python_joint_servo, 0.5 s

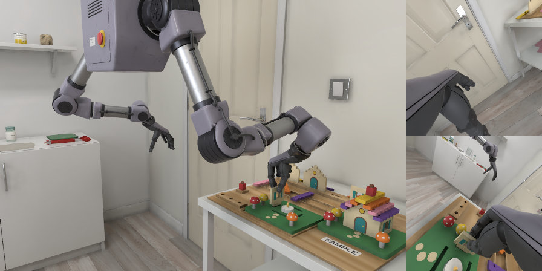R joints 3 23 99 62 -98 -79, 381 -292 885, -4 2 -100, 0 100 2, 2, tips 15 37 124, 21 55 126, 5 55 125, -12 43 56, -28 40 51. L joints -32 33 119 15 -48 21, 329 387 892, 0 1 -100, -100 0 0, 96, tips 15 12 123, 26 -105 124, 5 -106 125, -16 -106 122, -40 -102 103. Torso joints 575. Base. Camera -385 -923 1237, 58 79 -18, 81 -59 1
right.servo_j([0.046, 0.406, 1.732, 1.086, -1.718, -1.374])
right.gripper.move(0.002)
right.move_thumb(0.015, 0.037, 0.124)
right.move_index(0.021, 0.055, 0.126)
right.move_middle(0.005, 0.055, 0.125)
right.move_ring(-0.012, 0.043, 0.056)
right.move_little(-0.028, 0.040, 0.051)
left.servo_j([-0.565, 0.572, 2.080, 0.254, -0.837, 0.364])
left.gripper.move(0.096)
left.move_thumb(0.015, 0.012, 0.123)
left.move_index(0.026, -0.105, 0.124)
left.move_middle(0.005, -0.106, 0.125)
left.move_ring(-0.016, -0.106, 0.122)
left.move_little(-0.040, -0.102, 0.103)
torso.move(0.575)
base.move(0.000, 0.000, 0.000)

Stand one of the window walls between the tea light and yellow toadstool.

right.servo_j([0.049, 0.395, 1.708, 1.072, -1.710, -1.396])
right.gripper.move(0.000)
right.move_thumb(0.018, 0.060, 0.115)
right.move_index(0.020, 0.040, 0.120)
right.move_middle(0.005, 0.045, 0.120)
